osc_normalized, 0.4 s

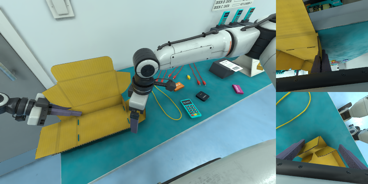R 391 -124 67, 3 4 -100, -80 61 0, 128. L 529 135 28, -1 -79 -61, 100 1 -3, 2. Base. Head -20 46. Camera 145 -29 486, 65 -24 -72, -34 -94 0

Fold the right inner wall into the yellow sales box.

[0.063, 0.347, 0.087, -0.326, -0.154, -0.341, -1.00, 0.000, 0.000, 0.000, 0.000, 0.000, 0.000, 1.00, 0.000, 0.000, 0.000, 0.000, 0.000]
